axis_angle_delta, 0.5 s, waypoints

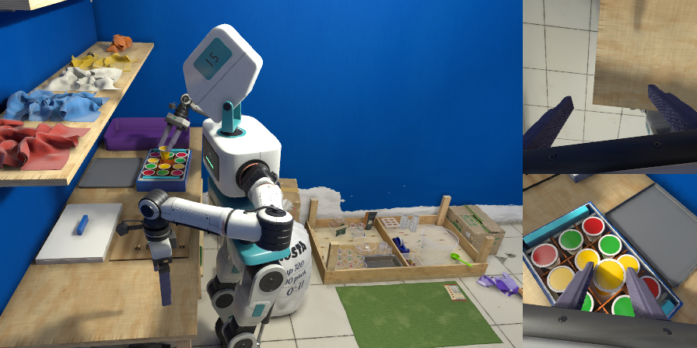R 214 -614 132, 53 27 -80, 45 -89 0, 55. L 379 350 162, 0 0 -100, 0 -100 0, 128. Base. Camera 462 1201 956, -35 -81 -47, -93 37 5

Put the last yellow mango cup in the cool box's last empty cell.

right position: -0.4 0.1 -0.4; rotation: 0.20 0.06 0.98 1.0; gripper: 5.3
left position: 0.0 0.0 0.0
base: 0.0 0.0 0.0
